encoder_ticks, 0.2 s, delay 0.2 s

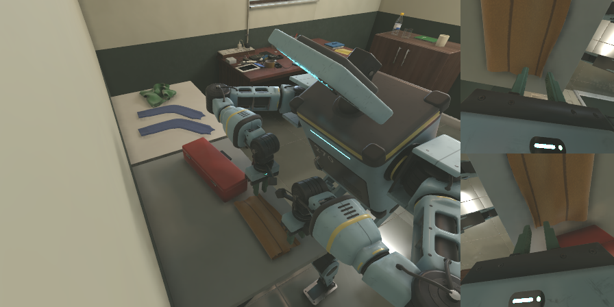R joints 124 30 -96 129 89 -85 8, 358 -89 37, 0 -1 -100, 100 2 0, 26. L joints 120 38 -94 133 86 -87 6, 359 122 32, 0 -1 -100, -100 -1 0, 35. Torso joints 350. Base. Camera 730 409 719, -35 -69 -64, -89 46 -1
3461,2391,951,3519,3063,1079,2141,26,3415,2477,983,3557,3032,1058,2111,35,350,0,0,2048

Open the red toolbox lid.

3527,2442,1016,3529,3172,1035,2145,34,3439,2475,1009,3523,3077,1039,2078,54,356,0,0,2048
